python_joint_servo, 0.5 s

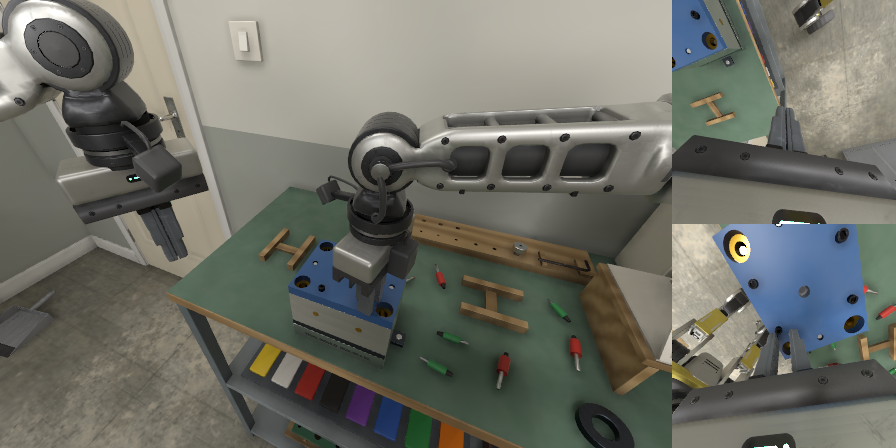R joints 104 12 -98 101 -77 83 21, 371 17 139, -1 0 -100, 91 -41 -1, 16. L joints 105 67 -81 124 108 -105 105, 335 259 222, 1 0 -100, -71 70 -1, 0. Torso joints 397. Base. Head 11 36. Camera 125 17 445, 79 15 -59, 19 -98 0
right.servo_j([1.807, 0.217, -1.702, 1.757, -1.349, 1.456, 0.360])
right.gripper.move(0.016)
left.servo_j([1.837, 1.172, -1.420, 2.163, 1.880, -1.831, 1.834])
left.gripper.move(0.000)
torso.move(0.397)
base.move(0.000, 0.000, 0.000)
head.move(0.193, 0.637)

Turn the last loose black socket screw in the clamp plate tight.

right.servo_j([1.801, 0.191, -1.685, 1.768, -1.365, 1.464, 0.221])
right.gripper.move(0.015)
left.servo_j([1.839, 1.172, -1.419, 2.166, 1.882, -1.832, 1.838])
left.gripper.move(0.005)
head.move(0.191, 0.637)
